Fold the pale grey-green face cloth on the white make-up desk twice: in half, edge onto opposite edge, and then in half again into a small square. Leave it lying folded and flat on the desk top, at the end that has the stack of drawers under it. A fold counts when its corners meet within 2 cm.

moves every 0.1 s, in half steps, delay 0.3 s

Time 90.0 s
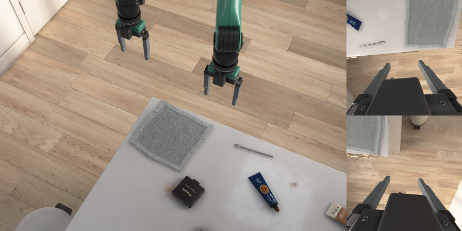C557 R462746472500600500411500546080e454641515 L529746425500600500411500546080e532641468

hold
B501504501
B502515505
B504530509
B505543513
B506553516
B507558518
B507560519
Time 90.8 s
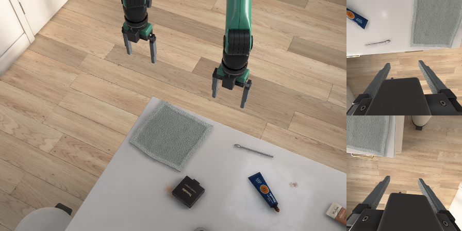C557 R470746467500600500410500544080e459641511 L538746421500600500410500544080e538641465

B507557518
B506550515
B505539512
B503526508
B501511504
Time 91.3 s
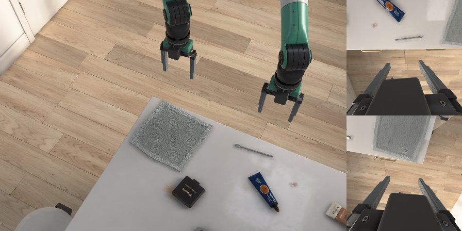C557 R501746449500600500407500538080e486641493 L572745408500600500407500538080e568641452

hold
hold
hold
hold
hold
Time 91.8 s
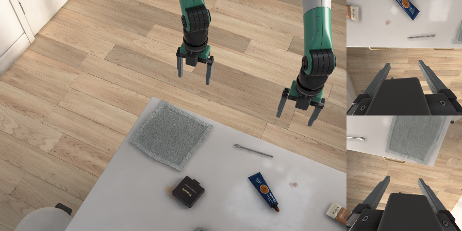C557 R510746445500600500407500536080e498641486 L582746405500600500407500536080e580641447

R488502490490498505460 L468502488489506503460
R478502483480496510460 L436504476477510505460
R469500478472496514460 L410502473470514509460
R467494477470496514460 L403494475469516511460
R466486475470498514470 L400486483469518513500
R465478478470498514500 L400478491468518515500
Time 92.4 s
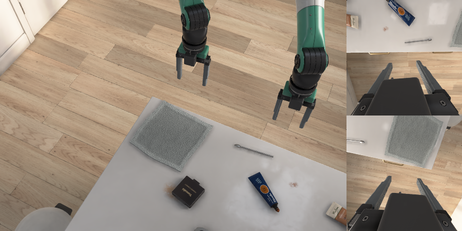C557 R507746443496600493406499535065e496643489 L575746402498600492408501539061e578643451

R466470481468500515500 L401470500467518517500
R468464483468500515500 L401462506469516517500
R466456487467500512500 L403456515471516520500
R466448489467500512500 L403448520471518520500
R467440492467500512500 L407440529472518521500
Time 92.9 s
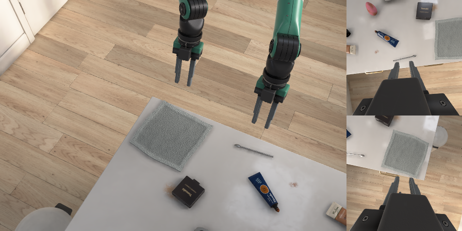C557 R500742438487595471406497534028e493650503 L554742399486595470414503550028e573650466

R468432494467500512500 L409432536474518523500
R468424496465502510500 L413426544473518525500
R466418500465502510500 L417420551475520526500
R465412504465502510500 L421412557477520526500
R467412506466502508500 L429410557479520525500
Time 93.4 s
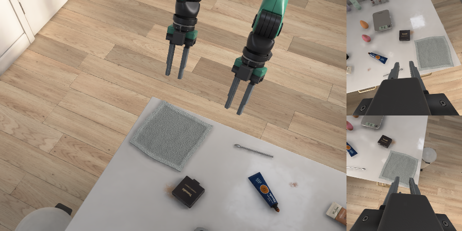C557 R493729436479584449406497535028e488654518 L534729405469583454420503560028e574654483

R477436505475502507500 L453434544486514519500
R489466503 L476466524
L492490506496502505500
hold
hold
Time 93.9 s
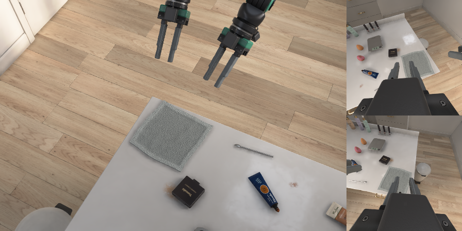C557 R487713437474569432407500536028e483655533 L519713416450569448428500570028e581655497

hold
hold
R500504500 L502506501
R500514500e500514500 L500514500e500514500
R500526500e500528500 L500526500e500528500
R500538500e500542500 L500536500e500542500
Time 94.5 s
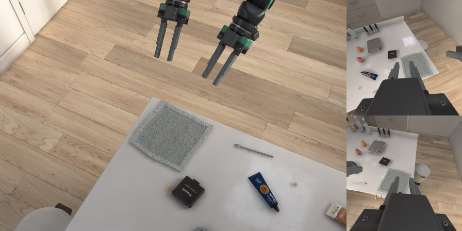C557 R487712437473568432407500537028e482655534 L519712416449568448428500570028e582654498

R500548500e500548500 L500546500e500548500
R500558500e501552498 L500558500e499552497
R500564500e501554496 L500566500e497554497
R500560500e501554498 L500560500e499554497
R500558500e501554498 L500558500e499554497
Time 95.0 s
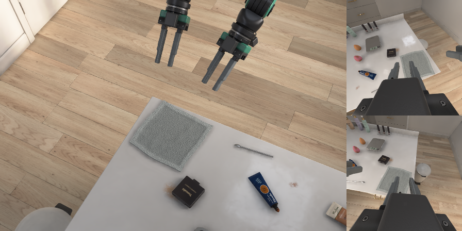C557 R487719437473568432407500537028e482660534 L519719416449568448428500570028e582660498

R500556500e500552500 L500554500e500552500
R500552500e500552500 L500552500e500552500
R500552500e500552500 L500550500e500552500
R500550500e500552500 L500550500e500552500
R500552500e500552500 L500552500e500552500
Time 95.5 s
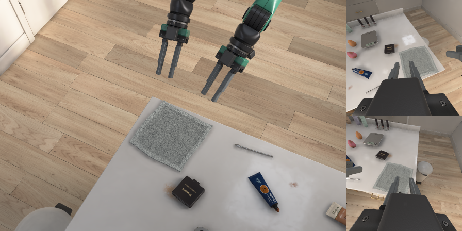C557 R487732437473568432407500537028e483672533 L519732416449568448428500570028e582672498

R500550500e500552500 L500550500e500552500
R500552500e500552500 L500552500e500552500
R500550500e499552502 L500550500e500552500
R500550500e500552500 L500552500e500552500
R500550500e500552500 L500552500e500552500
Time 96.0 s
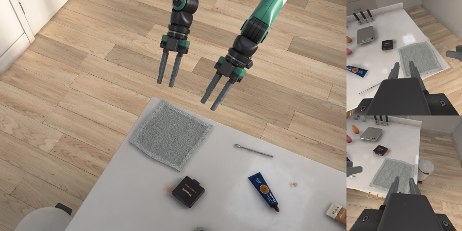C557 R487743436473568432407500537028e483683533 L519743416449568448428500570028e582683498

R500552500e500552500 L500552500e500552500
R500554500e500552500 L500552500e500552500
R500552500e500552500 L500550500e500552500
R500550500e500552500 L500550500e500552500
R500550500e500552500 L500550500e500552500
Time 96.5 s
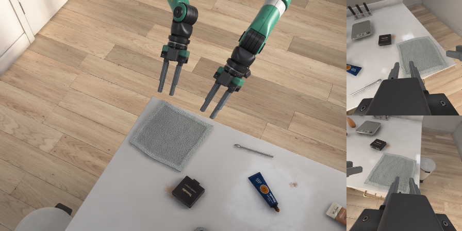C557 R487755437473568432407500537028e483694533 L519755416449568448428500570028e582694498

R500552500e500552500 L500552500e500552500
R500550500e500552500 L500550500e500552500
R500544500e499552502 L500544500e501552503
R500532500e499546504 L500534500e501546503
R500520500e499530504 L500520500e501530503
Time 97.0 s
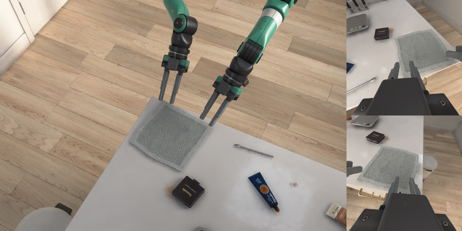C557 R487766436473568432407500537028e483706533 L519766416449568448428500570028e582706498

hold
hold
R500502500
hold
L500502500
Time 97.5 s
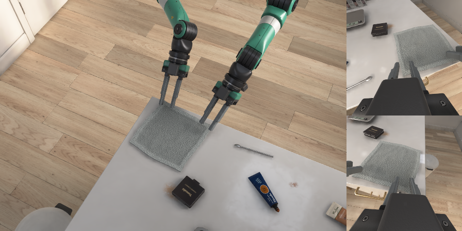C557 R487771436473568432407500537028e482714534 L519771416449568448428500570028e582714498

hold
R499502502 L499502502
R500504506 L501504504
R499508508 L499508508
R499508510 L499510510
R499508510 L499510510500502500500
R501508511 L499508510
R501510511 L499510510
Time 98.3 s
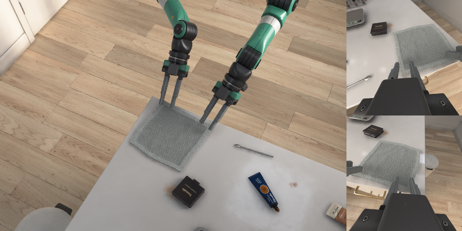C557 R487772437473568432407500537028e482714534 L519772417449568448428500570028e582714498

R501510511501502498500 L499510510
R499510510 L499510508
R498512506 L500512506
R499514502 L499514502
R500514500 L500514500
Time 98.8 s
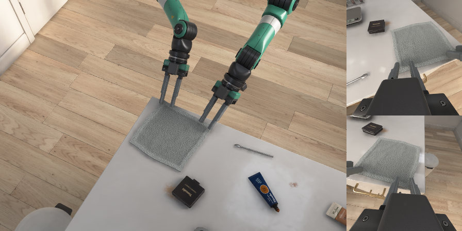C557 R487774440473568432407500537028e481714535 L518774419448568448429500570028e583714499

R500514500 L501514498
R500516500 L500516500
R500500500 L499500502
R499498502
hold
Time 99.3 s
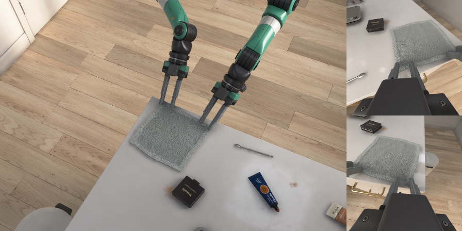C557 R486776440473568432407501537028e482714535 L518776419448567448429500570028e583714499

hold
hold
hold
R508502496500500500490 L492502506501500498490
R513502492500500500490 L486502512500500500490
R516502490500500500490 L486502510500500500490
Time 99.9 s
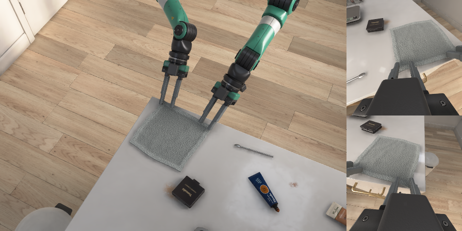C557 R486776440473568432407501537028e481714535 L518776419448568448429500570028e583714499

R508502494500500500490 L492502506500500500490
R503502499500500500491 L497502503500500500491
R500500500500500500494 L499502502500500500494
hold
hold
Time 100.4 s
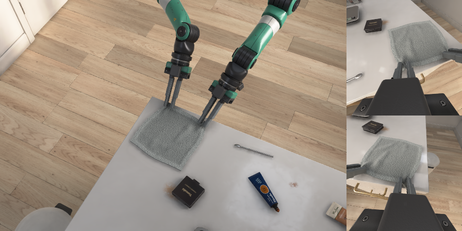C557 R488776439473568432407501537008e482714534 L516776421448568448429500570008e583714499

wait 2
R500476500487498506500 L500476500491500510500
R499448497473498512500 L502448501479498521500
R499414496464494516500 L503412499473496527500
R501390492464492514500 L504388499473492527500
R499374485469490511500 L503372497478490522500
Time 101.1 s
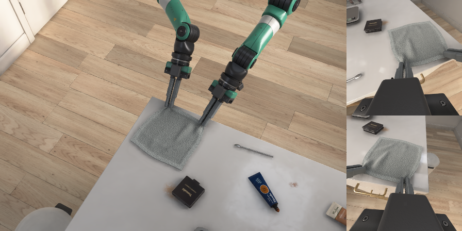C557 R488775439472567431407500537004e482714534 L516775421448567447429500570004e584714499

R497368482476488509500 L505368497482488517500
R497366482481486507500 L506366495485486514500
R497366482483486507500 L506368495486486512500
R496376480486488506500 L503378490489488509500
R490400472491490503500 L498400480492490506500
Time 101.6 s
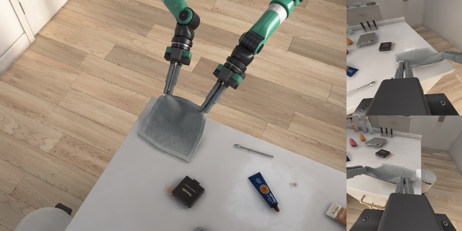C557 R488753437472547416405500532004e477713541 L517752421441547434425500566004e591711508

R480460450504494499500 L485460455505492497500
R468522429518496495500 L471524434516496488500
R464572421528498492500 L464574421524498483500
R464598428532500491500 L466598428526500479500
R474616450536500493500 L477616448528500477500
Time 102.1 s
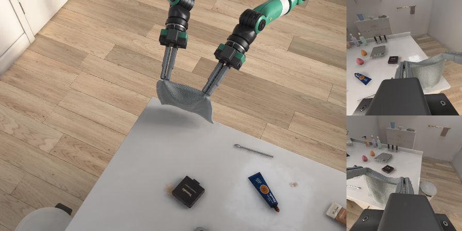C557 R487730432478540411403499523004e479712543 L517730418445540427420500560004e592711507

R485618468537500491500 L485618468530500478500
R494586486527500494500 L494586486522500484500
R497546495 L497546495513500492500
hold
hold
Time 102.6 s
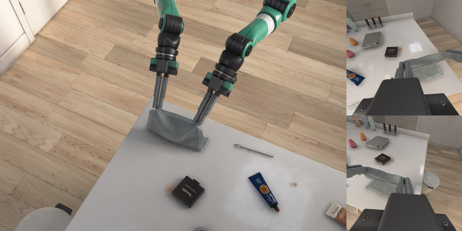C557 R480750418481560423403499523004e485714526 L510750404453560436420500559004e578714491

hold
hold
hold
R503534503508508496500 L500536494506508494500
R505568506513516494500 L500570487509516490500
R508586513514516494500 L503586490510516488500
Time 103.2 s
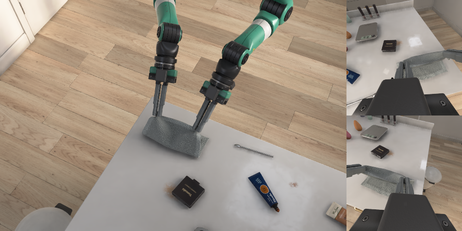C557 R480756417482565427403499523004e485714523 L510756403455566440420499559004e575714488

R514578521512510495500 L508578507509508492500
R520562536 L518560529506502494500
R523546541 L524546543
R519532533503500499500 L520530536
R510520520503500499524 L512520523500500500524
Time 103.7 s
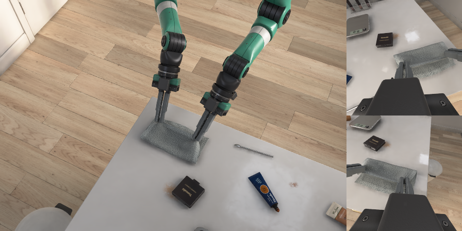C557 R481768419479571433405500531004e486714520 L510768402454571447424500565004e573714484

R504510508
R501504503500500500500
hold
hold
hold
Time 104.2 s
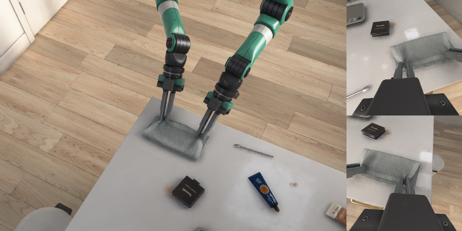C557 R484775425479573435405501531015e486714523 L514775408455572447424501565017e576714488

R497500501 L502502501
R490500505 L510502495
R482498511 L519498492
R484480512 L519480493
R490460512 L511460499501500498516
R484450518493500502500 L490450512
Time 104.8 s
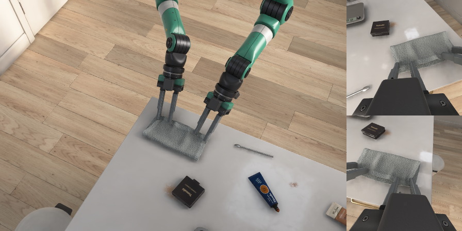C557 R484775425479572434405501531028e486714523 L514775408455572447424500565028e576714489

R469450530486500504500 L470456522500500500500
R449458553486498506500 L453472529497496501500
R438464569487498506500 L442484530496492501500
R433470579491498503500 L437490528494490500500
R432474583493496502500 L431494524494488500500
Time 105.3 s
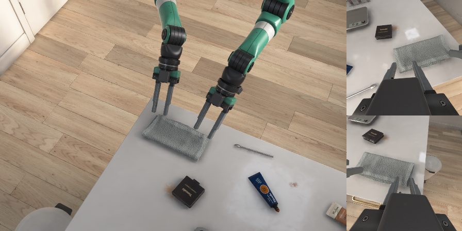C557 R480768428479570432405501531028e484714530 L515768409456573448424501565044e577714490

R435478580495496503500 L424498526492484499500
R441480574495496503500 L417502530491482501500
R450482560495498503500 L412510533489482501500
R460484548495498503500 L412518533491482501500
R470488535 L412528533492484499500
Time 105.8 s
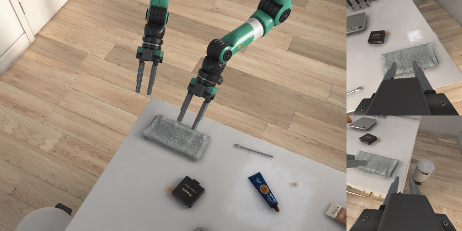C557 R466761445479565427404501528028e488711549 L501766415460571442419504559044e573714488

R478490524 L419532531492484499500
R487494515497500501500 L445524522
L473512512
L494504505
hold
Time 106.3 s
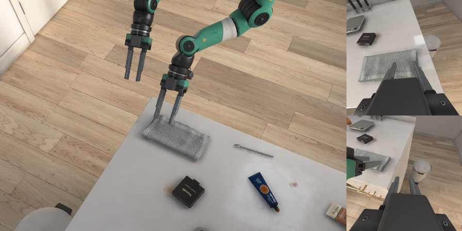C557 R458758455479563425404500527028e499708554 L482770421469566432412508548044e556710484

hold
hold
L499504502497502501500
L499508504497502503500
L499512504494504505500
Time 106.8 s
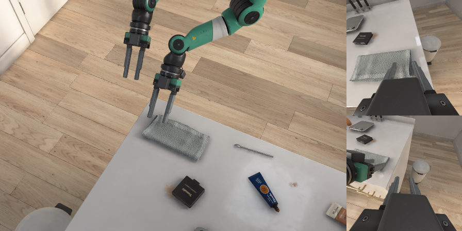C557 R457757456479562424404500527028e501708554 L479772423470565430411508546044e551709483

L499512504494504505500
L499514502
L499514502
L500514500
L500514500
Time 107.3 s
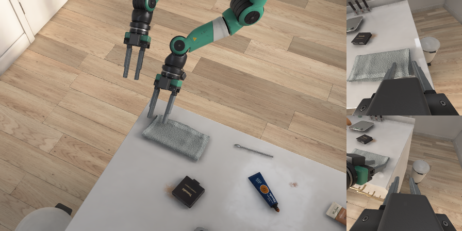C557 R457757456479562424404500527028e501708554 L479773423468563429412508547044e551709484

L500514500
L500514500
L500500500
hold
hold
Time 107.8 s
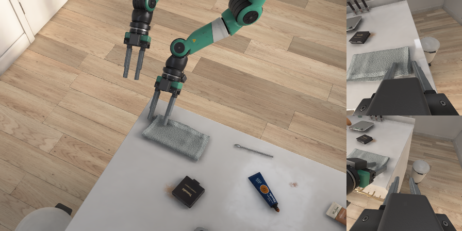C557 R457757456479562424404500527028e501708554 L478776424467562429412508547045e550708484

hold
hold
hold
L502502501500500500460
L502502501500500500460
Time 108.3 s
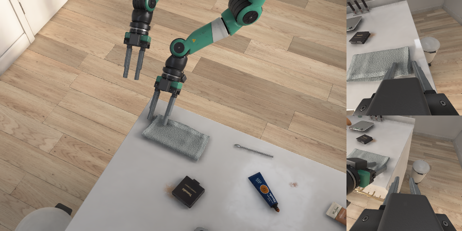C557 R457757456479562424404500527028e501708554 L478776423467562429412508547045e550708484

L502502501500500500460
L499502502500500500490
L499502502502500501490
L499504502502500501495
L502504501502500501495
hold
